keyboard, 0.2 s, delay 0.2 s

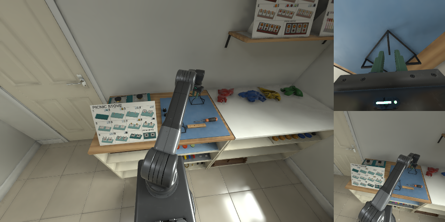R 266 668 839, 0 100 0, -77 -1 64, 24. Base. Head -6 46. Camera 759, 0 72 69, 100 0 0

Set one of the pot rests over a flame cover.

> f11
